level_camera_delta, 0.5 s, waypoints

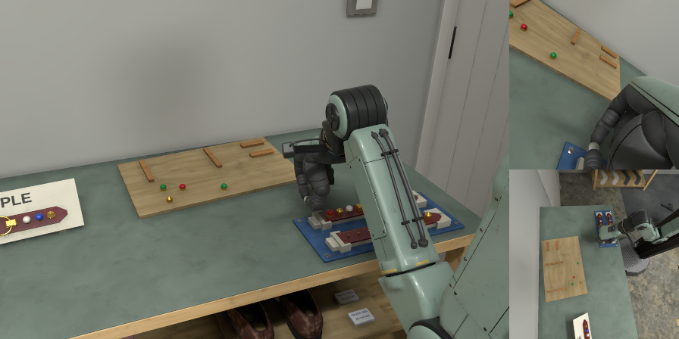R 100 490 773, 0 100 1, -21 -1 98, 1, tips 22 40 128, 24 68 131, 8 52 85, -13 50 75. Base. Camera 1393, 0 48 88, 100 1 0

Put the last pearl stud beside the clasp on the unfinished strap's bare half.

R594512464499487499501t501502500i501498499m500500500r500499500 B500500501
